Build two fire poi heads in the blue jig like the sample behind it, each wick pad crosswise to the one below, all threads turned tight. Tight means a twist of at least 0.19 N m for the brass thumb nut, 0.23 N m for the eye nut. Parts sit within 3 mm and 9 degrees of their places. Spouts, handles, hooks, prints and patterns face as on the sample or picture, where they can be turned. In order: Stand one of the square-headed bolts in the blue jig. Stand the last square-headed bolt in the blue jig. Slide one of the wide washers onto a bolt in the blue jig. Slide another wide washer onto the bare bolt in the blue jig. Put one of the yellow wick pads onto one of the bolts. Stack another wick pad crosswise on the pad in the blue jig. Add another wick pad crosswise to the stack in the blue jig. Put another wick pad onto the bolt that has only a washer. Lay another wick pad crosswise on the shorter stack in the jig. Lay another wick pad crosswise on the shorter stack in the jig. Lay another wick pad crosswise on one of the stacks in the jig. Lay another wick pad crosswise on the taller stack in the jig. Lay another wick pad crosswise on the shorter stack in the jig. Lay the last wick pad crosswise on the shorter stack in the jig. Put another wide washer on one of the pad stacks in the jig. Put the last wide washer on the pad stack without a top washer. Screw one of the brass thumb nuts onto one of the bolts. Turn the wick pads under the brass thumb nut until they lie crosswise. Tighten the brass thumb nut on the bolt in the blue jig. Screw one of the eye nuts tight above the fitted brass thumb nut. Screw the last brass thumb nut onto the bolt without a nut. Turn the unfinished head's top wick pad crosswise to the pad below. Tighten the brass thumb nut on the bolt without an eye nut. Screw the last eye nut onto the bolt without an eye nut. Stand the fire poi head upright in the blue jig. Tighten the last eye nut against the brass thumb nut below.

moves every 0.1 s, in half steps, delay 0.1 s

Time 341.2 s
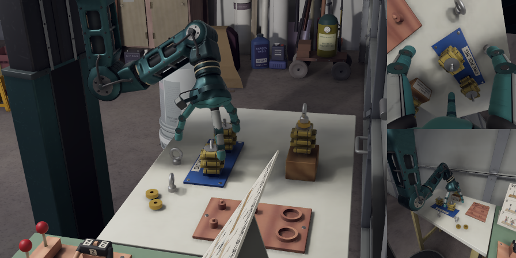C525 R504636533500600500478500598148t500415652i572542653m428542652e441606563

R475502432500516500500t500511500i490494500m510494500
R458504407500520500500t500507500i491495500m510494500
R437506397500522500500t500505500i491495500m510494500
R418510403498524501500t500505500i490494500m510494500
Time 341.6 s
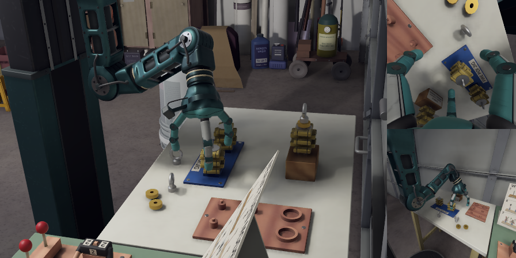C525 R497636517500600500490500599122t500430653i560535653m440534653e442606562

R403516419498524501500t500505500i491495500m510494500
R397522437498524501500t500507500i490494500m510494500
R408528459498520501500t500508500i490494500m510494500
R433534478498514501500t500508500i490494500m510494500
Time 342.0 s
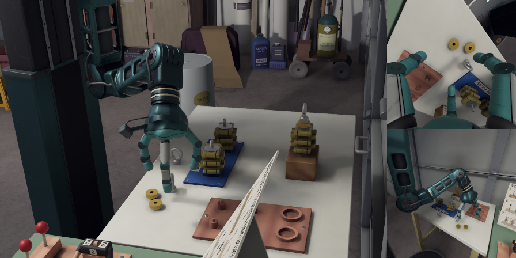C525 R477640501500600501507499600099t500437653i548528653m453527653e439605565

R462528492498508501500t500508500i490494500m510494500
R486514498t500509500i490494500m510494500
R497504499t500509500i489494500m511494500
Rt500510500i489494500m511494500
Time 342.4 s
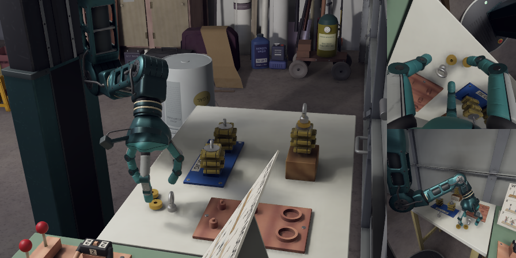C525 R470645500500600500512500599070t500450653i535520653m466519653e437605570

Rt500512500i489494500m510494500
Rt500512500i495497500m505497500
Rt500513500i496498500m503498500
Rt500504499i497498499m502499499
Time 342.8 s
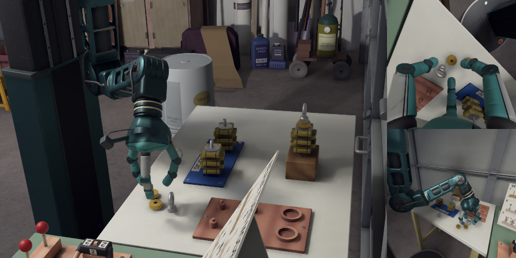C525 R470645499500600500512500599048t500462653i526515653m475515653e437605570

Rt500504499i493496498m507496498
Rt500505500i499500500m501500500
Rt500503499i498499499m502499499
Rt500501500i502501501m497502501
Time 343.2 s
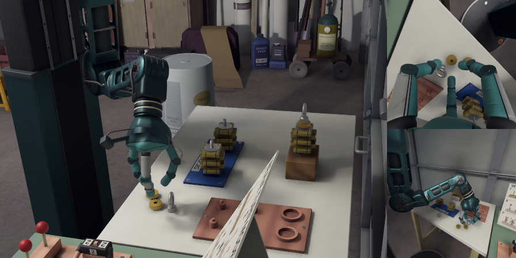C525 R470645499500600500512500599037t500470652i522513652m478513652e437605570

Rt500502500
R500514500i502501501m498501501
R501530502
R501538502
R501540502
